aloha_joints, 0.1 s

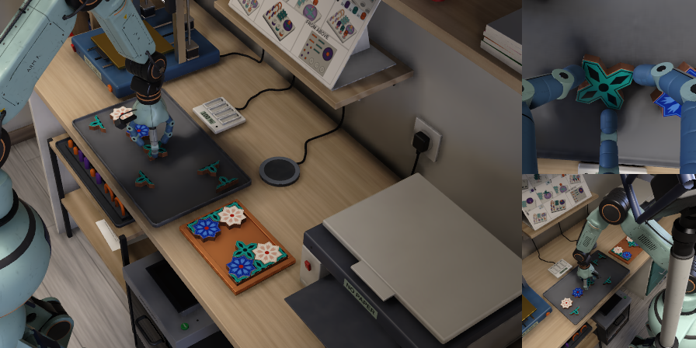R joints -17 41 108 -5 25 -46, 436 137 30, 0 0 -100, 38 92 -1, 50, tips 0 -33 146, 29 17 146, -29 17 146. Torso joints 288. Base. Camera -239 -1265 1372, 43 59 -68, 82 -57 3
[-0.291, 0.709, 1.889, -0.094, 0.430, -0.804, 0.36, 0.000, -0.033, 0.146, 0.029, 0.017, 0.146, -0.029, 0.017, 0.146, 0.288, 0.000, 0.000, 0.000]

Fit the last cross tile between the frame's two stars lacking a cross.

[-0.290, 0.710, 1.889, -0.094, 0.429, -0.805, 0.30, 0.000, -0.029, 0.146, 0.025, 0.015, 0.146, -0.025, 0.015, 0.146, 0.288, 0.000, 0.000, 0.000]
